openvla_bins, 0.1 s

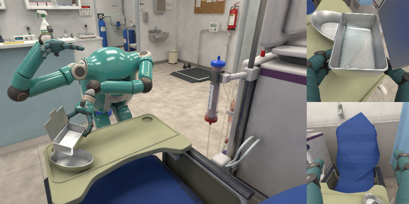R -366 -207 793, 64 38 -67, -77 29 -57, 126, tips 0 -75 146, 12 74 147, -12 74 147. L -365 134 919, -26 90 -34, -96 -29 -3, 79, tips 0 49 145, 12 -47 146, -12 -47 146. Camera 594, -1 -91 -42

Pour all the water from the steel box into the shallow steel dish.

128 128 128 128 128 128 255 128 128 128 128 128 128 128 128 128 128 126 127 133 124 137 129 128 128 128 128 128 128 128 128 128
